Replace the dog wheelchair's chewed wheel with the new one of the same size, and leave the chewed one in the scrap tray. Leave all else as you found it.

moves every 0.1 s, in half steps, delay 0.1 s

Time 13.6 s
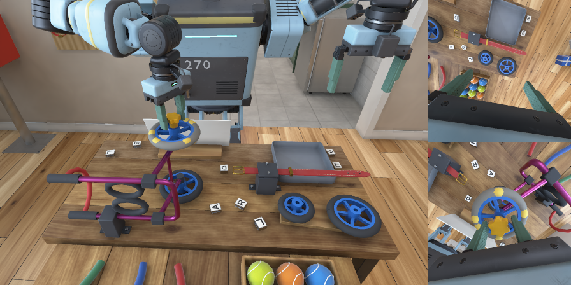C536 R474589391500600500430500429049e404527422 L580560382500600499600500501110e611505453

R501500502502608499500
R500500500502608499500
R500498500500608500500
R500500500500610500500e509474508
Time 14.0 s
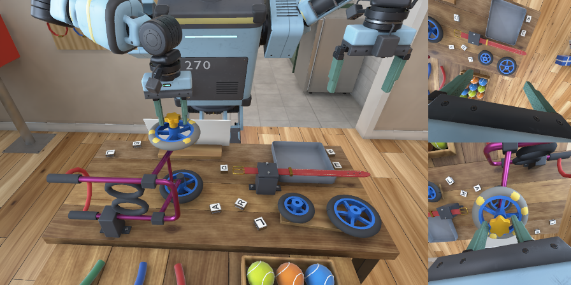C536 R474589391500600500400500501049e405523424 L580560382500600499600500501110e611505453

R500500500500610500500
R500500500502610499500
R500502500502608499500e512476509
R500500500502602499500
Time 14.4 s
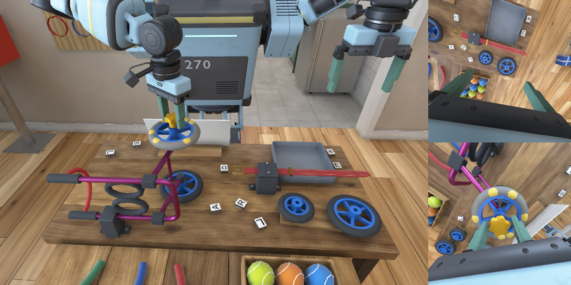C536 R474589391500600500432500573049e406518425 L580560382500600499600500501110e611505453

R500498500500564500500
R500498500500524500500
hold
R500502500500500500460
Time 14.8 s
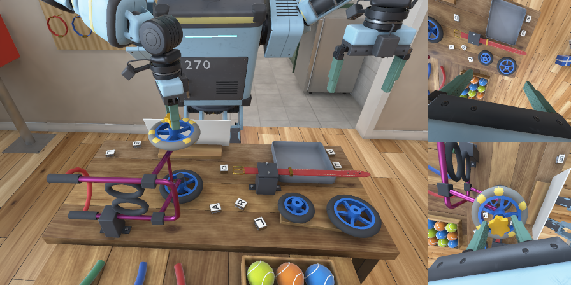C536 R474589391500600500465500594049e408514427 L580560382500600499600500501110e611505453

R500502500500500500460
R500500500500500500460
hold
hold
hold
